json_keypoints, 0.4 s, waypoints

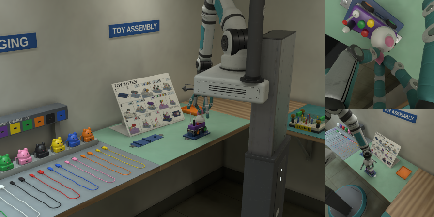R 335 -301 135, 0 0 -100, -54 -84 0, 10, tips 0 -13 147, 91 -29 145, 8 10 147, -8 11 147, -91 -29 145. Base. Camera -467 1634 811, 45 -84 -30, -88 -48 0
{"arm": {"points": [335.1, -300.8, 255.5, 343.6, -288.0, 135.5, 327.1, -313.5, 135.4], "thumb": [0.0, -12.8, 146.7], "index": [90.8, -29.2, 144.8], "middle": [8.0, 10.3, 147.3], "ring": [-8.1, 10.9, 146.6], "little": [-90.9, -29.4, 144.8]}, "base": [0.0, 0.0, 0.000]}

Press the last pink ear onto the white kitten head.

{"arm": {"points": [335.7, -301.1, 243.3, 341.3, -292.7, 123.3, 330.4, -309.4, 123.3], "thumb": [0.0, -6.5, 143.4], "index": [90.3, -29.3, 145.0], "middle": [4.9, 5.4, 144.4], "ring": [-5.0, 7.0, 144.4], "little": [-90.8, -29.3, 144.9]}, "base": [-0.1, 0.0, 0.000]}
